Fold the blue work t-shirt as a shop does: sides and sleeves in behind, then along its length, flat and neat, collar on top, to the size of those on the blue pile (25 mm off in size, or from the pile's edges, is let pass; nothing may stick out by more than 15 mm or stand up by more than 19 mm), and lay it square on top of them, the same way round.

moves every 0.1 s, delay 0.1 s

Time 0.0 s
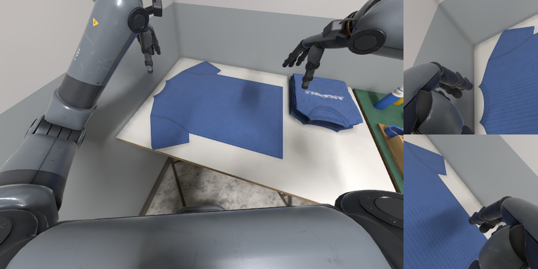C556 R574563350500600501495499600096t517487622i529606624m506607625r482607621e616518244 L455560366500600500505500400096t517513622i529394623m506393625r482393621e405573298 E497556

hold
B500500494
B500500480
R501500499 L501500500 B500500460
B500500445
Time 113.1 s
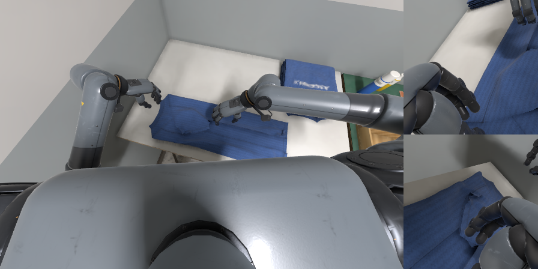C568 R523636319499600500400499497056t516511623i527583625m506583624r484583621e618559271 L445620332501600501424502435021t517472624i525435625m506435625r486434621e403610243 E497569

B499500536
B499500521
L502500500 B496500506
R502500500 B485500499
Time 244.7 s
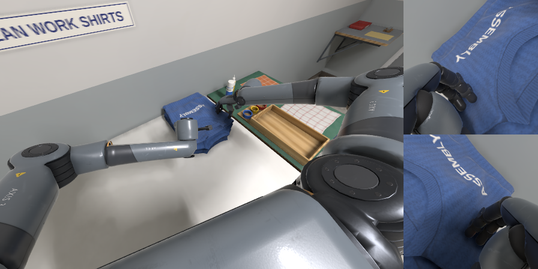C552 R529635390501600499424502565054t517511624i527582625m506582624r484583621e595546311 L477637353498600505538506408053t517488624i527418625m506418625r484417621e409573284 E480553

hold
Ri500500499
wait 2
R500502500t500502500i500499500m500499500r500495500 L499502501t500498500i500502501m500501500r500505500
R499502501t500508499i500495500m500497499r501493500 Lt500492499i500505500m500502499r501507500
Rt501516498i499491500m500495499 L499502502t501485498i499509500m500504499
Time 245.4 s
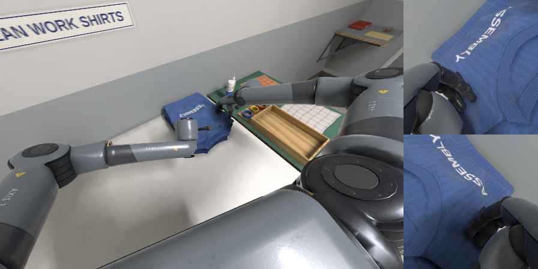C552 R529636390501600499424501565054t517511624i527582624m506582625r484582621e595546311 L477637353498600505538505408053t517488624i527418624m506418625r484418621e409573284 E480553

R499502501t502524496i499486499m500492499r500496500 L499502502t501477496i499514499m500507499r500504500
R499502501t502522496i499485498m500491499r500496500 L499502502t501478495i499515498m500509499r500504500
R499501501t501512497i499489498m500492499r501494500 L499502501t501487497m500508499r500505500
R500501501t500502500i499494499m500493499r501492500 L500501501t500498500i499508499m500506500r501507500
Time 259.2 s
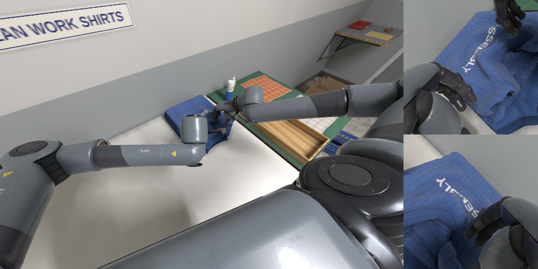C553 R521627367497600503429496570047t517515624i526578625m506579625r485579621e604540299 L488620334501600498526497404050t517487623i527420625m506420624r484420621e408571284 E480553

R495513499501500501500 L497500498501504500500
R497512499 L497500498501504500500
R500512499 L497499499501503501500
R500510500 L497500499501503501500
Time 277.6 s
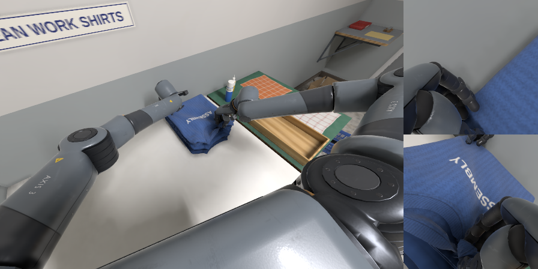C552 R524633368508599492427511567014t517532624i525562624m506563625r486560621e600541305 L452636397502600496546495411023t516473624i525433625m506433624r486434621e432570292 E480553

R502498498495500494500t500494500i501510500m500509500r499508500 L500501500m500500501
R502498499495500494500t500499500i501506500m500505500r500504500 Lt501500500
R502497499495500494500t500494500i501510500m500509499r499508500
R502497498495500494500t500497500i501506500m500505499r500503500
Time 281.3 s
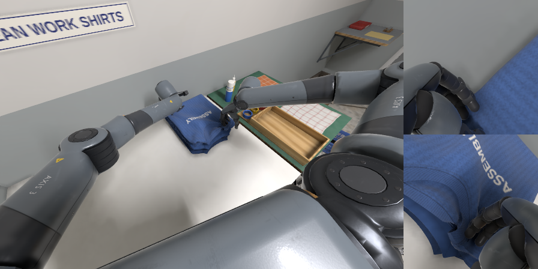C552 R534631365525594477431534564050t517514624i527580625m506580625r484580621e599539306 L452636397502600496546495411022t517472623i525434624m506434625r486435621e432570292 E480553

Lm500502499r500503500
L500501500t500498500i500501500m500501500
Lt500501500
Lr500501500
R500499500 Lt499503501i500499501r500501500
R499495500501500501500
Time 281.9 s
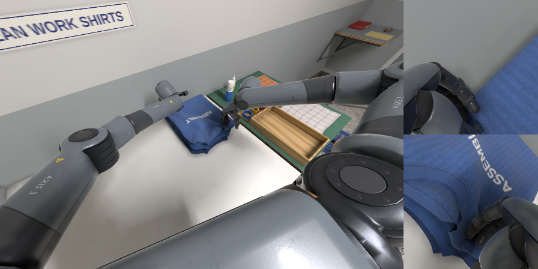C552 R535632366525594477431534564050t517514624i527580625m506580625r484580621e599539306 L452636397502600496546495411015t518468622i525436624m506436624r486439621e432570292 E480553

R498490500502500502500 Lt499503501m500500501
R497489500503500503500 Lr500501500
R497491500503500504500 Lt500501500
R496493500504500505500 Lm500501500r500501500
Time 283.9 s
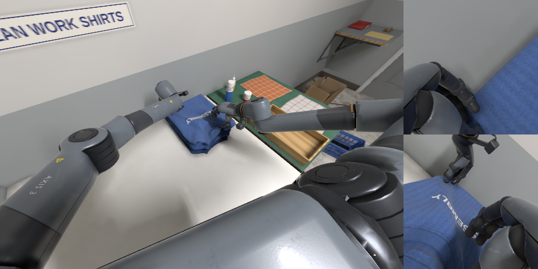C552 R519624366480596520431472567052t517513624i527581625m506581625r484581621e609547292 L452636397502600496546495411017t517470623i525436624m506437625r486441621e432570292 E480553

R492504500506500507500
R493505499505500506500
R494505500505501505500
R494504500505500504500
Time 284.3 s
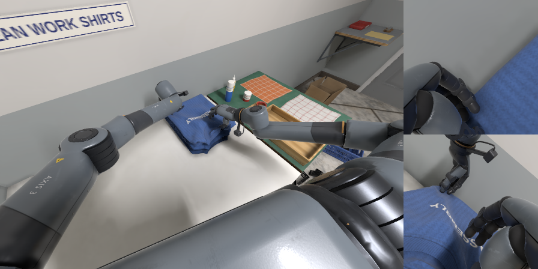C552 R516626366471592528435460564052t517513624i527581625m506581625r484581621e611561287 L452636397502600496546495411017t517470623i525436624m506437625r486441621e432570292 E480553

R495504500504500504500
hold
hold
hold
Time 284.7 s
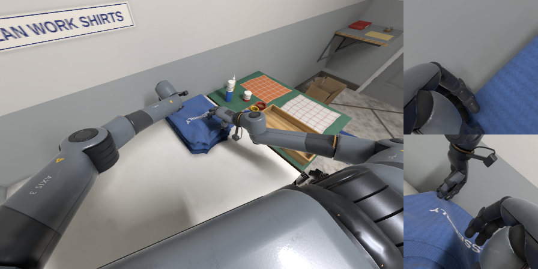C552 R514627366467588533437453562052t517513624i527581625m506581625r484581621e611571282 L452636397502600496546495411017t517470623i525436624m506437625r486441621e432570292 E480553

hold
R499501500 L499501500
R499502501
R500503501499500499500
R500504501
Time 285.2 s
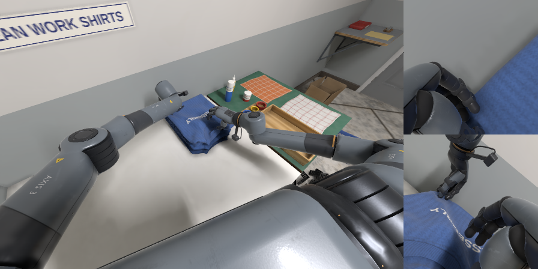C552 R513628367467588533437453562052t517513624i527581625m506581625r484581621e611572283 L452636397502600496546495411017t517470623i525436624m506437625r486441621e432570292 E480553

R500503501499500499500
R500504500499500499500
R500504501499500498500
R500504501
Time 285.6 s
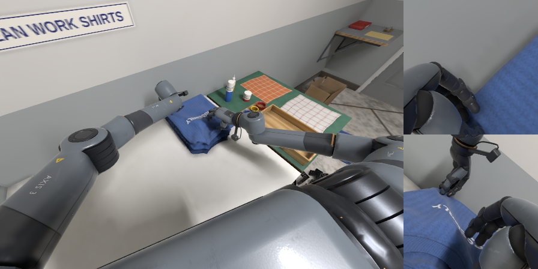C552 R513630367468590531436455563052t517513624i527581625m506581625r484581621e610571284 L452636397502600496546495411017t517470623i525436624m506437625r486441621e432570292 E480553

R500504500499500499500
R500505500498500499500
R501506500
R501506499
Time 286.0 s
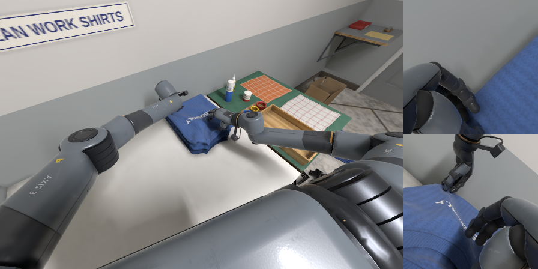C552 R514632367470591529435458564052t517513624i527581625m506581625r484581621e610569286 L452636397502600496546495411017t517470623i525436624m506437625r486441621e432570292 E480553

R502505498
R503503498 L501501500
R503503497
R503502497
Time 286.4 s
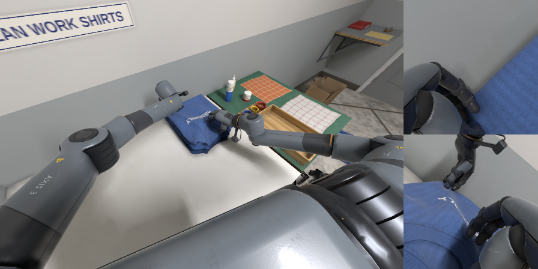C552 R515633366470591530435458564051t517513624i527581625m506581625r484581621e610571285 L452636397502600496546495411017t517470623i525436624m506437625r486441621e432570292 E480553

R504502497t500499500
R505501497
R505501496t500498500
R504501497
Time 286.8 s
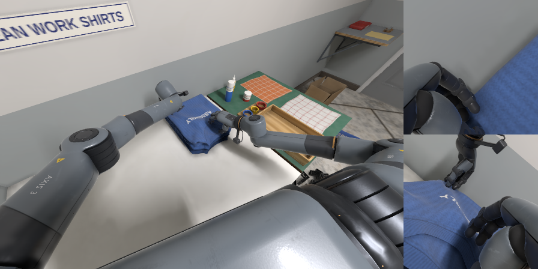C552 R517634365470591529435458564051t517514624i527581625m506581625r484581621e611571283 L452636397502600496546495411017t517470623i525436624m506437625r486441621e433570292 E480553

R504501497t500498500
R504500497
R504501498t500497500
R503501498
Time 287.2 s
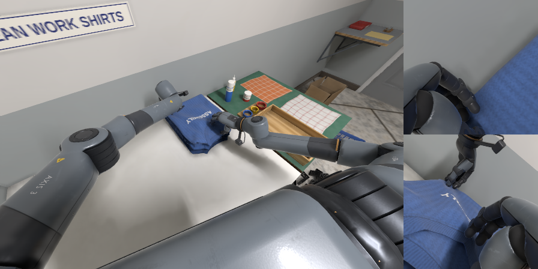C552 R518634363470591529435458564051t517513624i527581625m506581625r484581621e612571280 L452636397502600496546495411017t517470623i525436624m506437625r486441621e433570292 E480553

R503501498t499497500
R503501498
R502500498
R502500499
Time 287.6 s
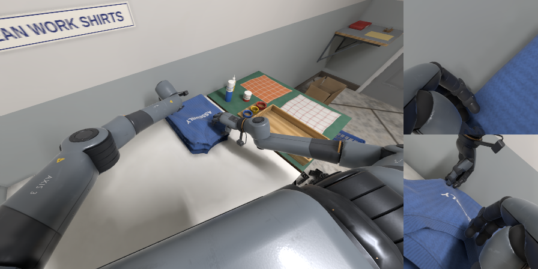C552 R520634363470591529435458564051t517513624i527581625m506581625r484581621e612571279 L452636397502600496546495411017t517470623i525436624m506437625r486441621e433570292 E480553

Rt499496500
R501501500
hold
hold
R500496501 L500495499e494495501
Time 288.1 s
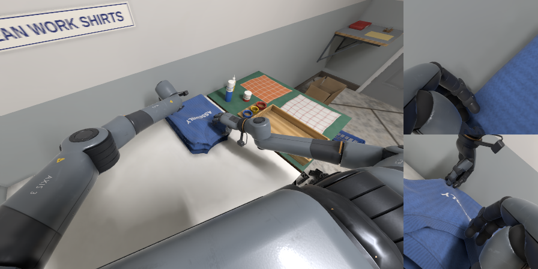C552 R520634362470591529435458564052t516513624i527581625m506581625r484581621e613571278 L452636397502600496546495411017t517470623i525436624m506437625r486441621e433570292 E480553

R500491501499500499500t500497500 L500490499e491492501
R500488501498500498500 L500487499
R501488501498499497500t501502500i500499500m500499500 L501486498
R502489502497498496500t501505500i500498500r501494500 L502486495500501500500t500501500m500499500r500498500
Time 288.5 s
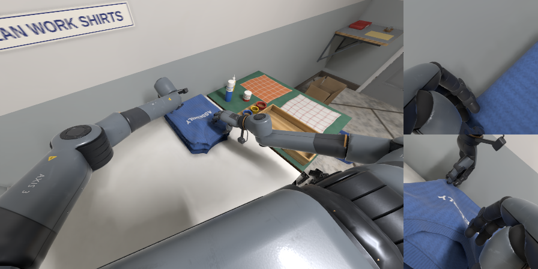C553 R520630362472592528434461564054t516510624i527581625m506581625r484581621e613566280 L452632396502600496546495411017t517470623i525436625m506437624r486441621e430568292 E480553

R505490504495498495500t500503500i500499500r500499500 L503486493499502500500t500503500i500498500m500497500r499494500
R508491505494498494500t500503500i500498500m500499500r500496500 L505487491499503500500t500504500i500497500m500496500r499491500
R511492506495498494500t500506500i500496500m500497500r500496500 L507487489499503499500
R510493505496498495500t500502500i500499500m500499500r500498500 L507490489499503499500i500497500m500497500r500495500
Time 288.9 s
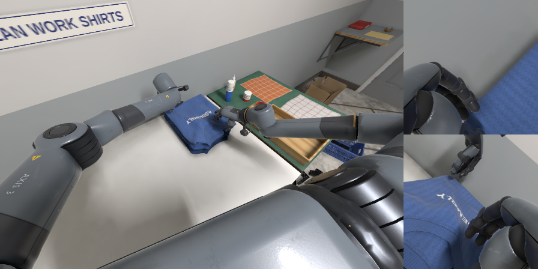C553 R523627364478596520430470565049t517514624i526579625m506580625r485578621e612551287 L454626393502600495543495410023t517473623i525434625m506434624r486434621e424565291 E480553

R508495503496499496500t500499500r500502500 L506493490
R507497502497499496500t500498500 L507494491500502500500
R506497503497499496500 L506494492t500501501
R505498502497499497500m500499500 L505495492499502500500t500502501i500499500m500499500r500499500
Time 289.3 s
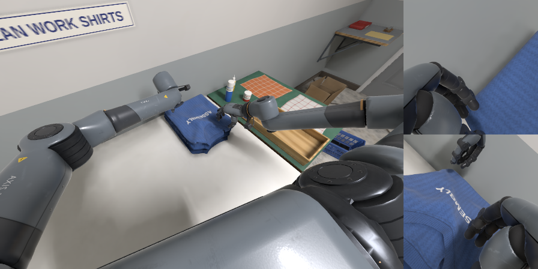C553 R526625365484598514427478564047t517515624i526578625m506579625r485578621e609540290 L457623389502600495540494409026t517474623i525431625m506431625r485431621e419564290 E480553

R504498502497499497500 L505496492
R504499501497499497500 L505497492500501500500
R502498500498499497500 L506497493500501500500
R502499500498499497500 L506497492499502500500e495496498
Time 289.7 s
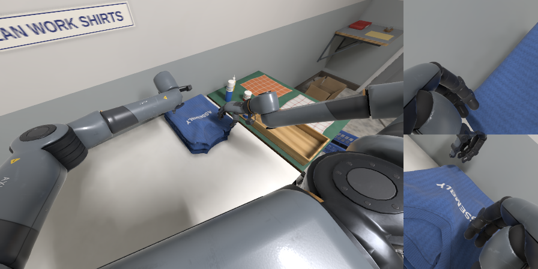C553 R528624366487599510425484564047t517515624i526578625m506578625r485578621e606533293 L459621385502600494538494408029t517476624i526431625m506431625r485430621e416564290 E480553

R504498503498500496500t500501500i500499500r500499500 L506497491m500499500r500499500e495496499
R505497505498500496500e492486505 L506498492500502500500e495498498
R504499502497499495500e494490504 L507499491499502499500
R503501498496498495500e494490504 L507499491499502499500
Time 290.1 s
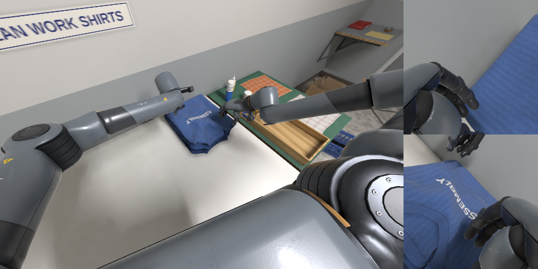C553 R530623367492599507424490564046t517516624i526578625m506578625r485578621e603527295 L462620382502600494536493407029t517476624i526430625m506430625r485429621e414563289 E480553

R504499499496498495500 L508499489499502500500t500501500i500499500
R505498502495498493500 L512499485499503500500
R506498502494498492500t500502500i500499500m500499500e491492508 L515498481498504499500t500502500i500498500m500499500r500499500
R505498501494498492500t500501500e495498506 L517499480498504499500
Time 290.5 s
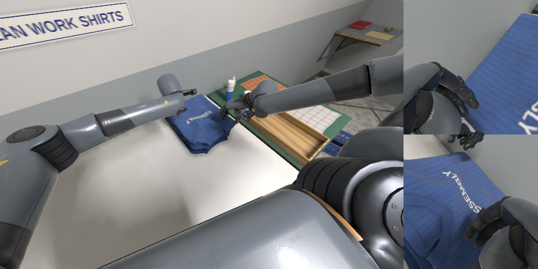C553 R532623367501600500421501562045t517516624i526577625m506578625r485577621e600522298 L466619376503600492532492406031t517477624i526430625m506430625r485429621e412563288 E480553

R505498501495497492500t500502500r500499500e495499506 L518499479498504500500t500502500i500498500m500498500r500498500
R505499501495497493500t500501500e495499506 L519499479498504500500
R504499502495498494500i500499500m500499500e495499506 L519499479498504499500t500502500m500498500r500498500
R503499501495499494500e495499506 L519499480498504499500i500499500
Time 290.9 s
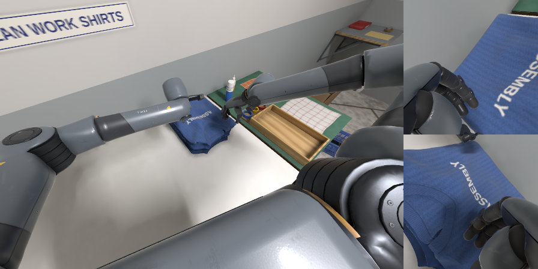C553 R535623367511599492420514558043t517517624i526577625m506577625r485577621e597522300 L474619367503599489526489404034t517479624i526428625m506428625r485427621e411564287 E480553

R502499501496499495500 L519499480498505500500i500499500
R502500500497499495500 L519500480498505500500i500499500m500499500
R502499499498499496500e498502503 L519500481498504499500t500501500i500499500r500499500
R501499500499499498500 L519500483498503499500
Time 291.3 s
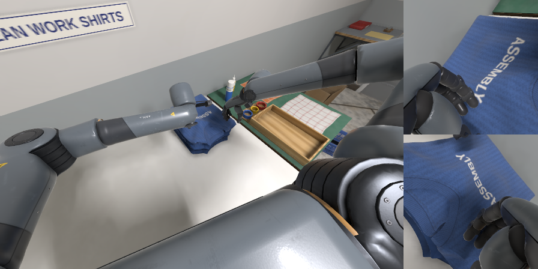C553 R536623367519597487420523556042t517517624i526576625m506576625r485577621e595521303 L482619358502599487520487403037t516480624i526427625m506426625r485426621e411564287 E480553

L519501483498502500500i500499500m500499500
L518502483498502500500
L517502484498503500500t500501500i500499500r500499500e506499503
L516502485
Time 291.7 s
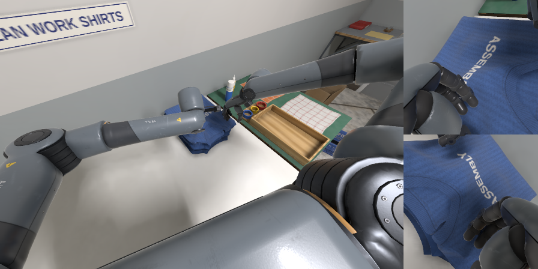C553 R536622367520597486420524555042t517517624i526576625m506576625r485577621e595522303 L490620351503599484516484403038t516480624i526426625m506425625r485426621e413566288 E480553

L516502486499502500500
L516504486498502499500
L515504487498502499500t500501500m500499500
L514503488499502500500
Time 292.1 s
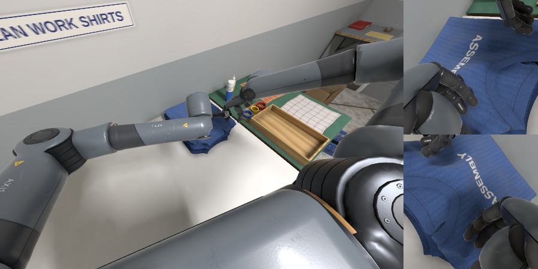C553 R536622367520597486420524555042t517517624i526576625m506576625r485577621e595522303 L497621345503598482513482403039t516481624i526425625m506425625r485425621e416566289 E480553

L513502489499502500500i500499500r500499500
L512502490499502500500
L512503491499502500500
L510503492499501500500
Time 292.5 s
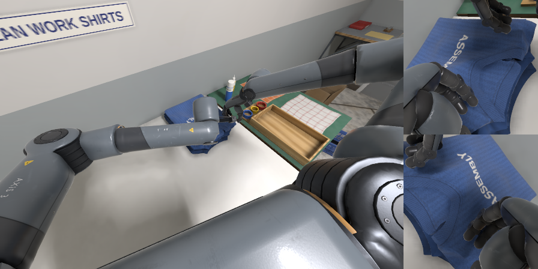C553 R536622367520597486420524555042t517517624i526576625m506576625r485577621e595522303 L502622340502598480510480402041t516482624i526424625m506424625r485424621e419568290 E480553

L508502494499501500500
hold
L501500499
hold
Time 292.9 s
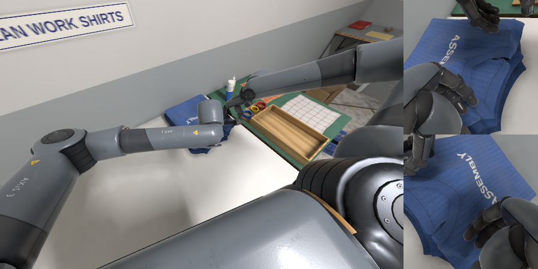C553 R536622367520597486420524555042t517517624i526576625m506576625r485577621e595522303 L505623338501598479509479403041t516482624i526424625m506424625r485424621e421568290 E480553

hold
R500502499 L500502500
R500504498 L500505500
R500506498e502506501 L500508500
R500507498e503506500 L501509500
R500508498e502506501 L501509500
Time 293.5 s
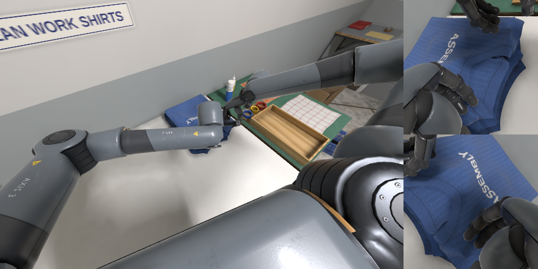C553 R536624366520597486420524555042t517517624i526576625m506576625r485577621e596523303 L505625338501598479509479403041t516482624i526424625m506424625r485424621e421569290 E480553

R499508498e501506502 L501509500
R500509498e501507502 L500510500
R500510499 L500511499
R500509499 L501511499
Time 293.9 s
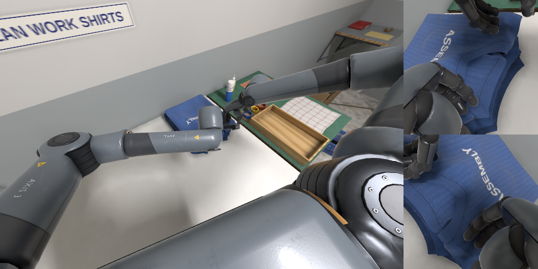C553 R536628366520597486420524555042t517517624i526576625m506576625r485577621e596526304 L505629338501598479509479403041t516482624i526424625m506424625r485424621e422571289 E480553

R500509499 L501511500
R500509500e501507502 L500510500
R500508500 L499509500
R500506500 L499507500e500500500
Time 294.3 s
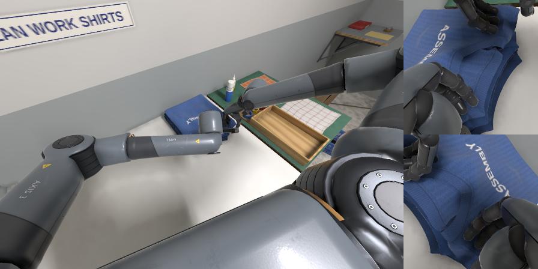C553 R536632366520597486420524555042t517517624i526576625m506576625r485577621e596528305 L506634338501598479509479403041t516482624i526424625m506424625r485424621e423573289 E480553

R500505500 L500505500e500499500
L500503500
hold
hold
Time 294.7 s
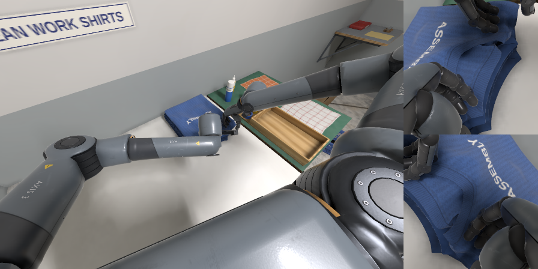C553 R536634366520597486420524555042t517517624i526576625m506576625r485577621e596529306 L506636338502598479509479403041t516482624i526424625m506424625r485424621e423573289 E480553

hold
Lr500500499
hold
L499500499
Rm500501500 L498500499
R501500500 L498500498
R502500501 L498500497
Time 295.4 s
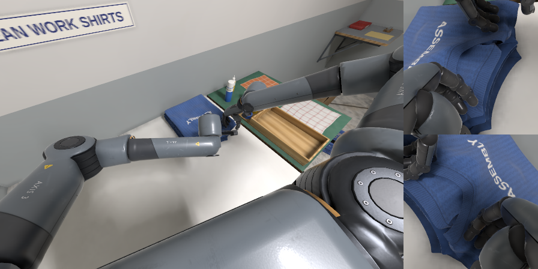C553 R536634366520597486420524555042t517517624i526576625m506576625r485577621e595529306 L505636338501598479509479403041t516482624i526424625m506424625r485424620e422573289 E480553

L498500497r500500501
R502500501 L497500497
L497500497
R502500501 L497500497
